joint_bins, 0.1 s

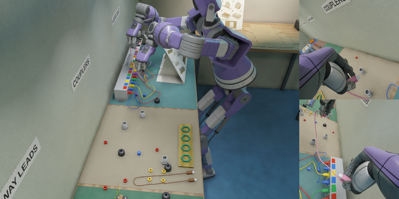R joints 86 47 -34 115 76 -91 7, 494 -150 275, 1 0 -100, 70 71 1, 8, tips 15 34 124, 23 58 125, 6 57 125, -10 43 55. L joints 142 37 -105 117 75 -101 121, 494 151 274, 3 1 -100, -70 -71 -3, 8, tips 15 -34 124, 24 -57 125, 6 -58 125, -10 -43 56. Torso joints 428. Base. Camera 642 1299 966, -13 -79 -60, -99 17 -1

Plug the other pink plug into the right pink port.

128 128 128 128 128 128 128 0 128 128 128 128 128 128 128 128 128 128 128 128 128 129 128 128 128 128 128 0 128 128 128 128 128 128 128 128 128 128 128 128 128 128 127 128
